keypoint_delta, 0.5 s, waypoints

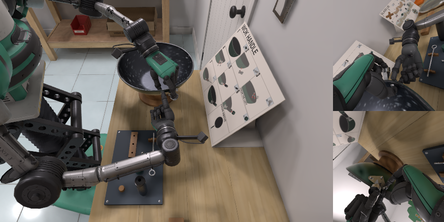R -17 511 470, -18 -43 89, -5 90 42, 4, tips 17 34 124, 16 61 126, 6 45 69, -10 42 62, -21 40 56. L -4 492 473, 16 97 -16, -70 23 68, 32, tips 15 -13 124, 15 -76 125, 6 -45 63, -10 -43 56, -22 -41 51. Base. Camera 646, -1 78 62, 100 1 0

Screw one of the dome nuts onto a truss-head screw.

R500500500500505502501497498t491508500i509492499m500500499r500500499l500500500 L501501500510496490489503509t499480497i502514498m500500501r500500500l501500501 B500500500
